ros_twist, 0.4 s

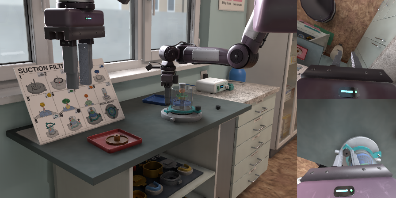R 491 -313 94, -1 0 -100, 19 -98 0, 23. L 400 497 334, 0 0 -100, 0 100 0, 30. Base. Camera 92 948 438, 35 -90 -25, -93 -37 1

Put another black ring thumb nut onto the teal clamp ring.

right_twist: {linear: {x: -0.003, y: -0.001, z: -0.051}, angular: {x: 0.00, y: -0.02, z: 0.00}}
right_gripper: {position: 0.012}
left_twist: {linear: {x: 0.000, y: 0.000, z: 0.000}, angular: {x: 0.00, y: 0.00, z: 0.00}}
left_gripper: {position: 0.030}
cmd_vel: {linear: {x: 0.000, y: 0.000}, angular: {z: 0.000}}
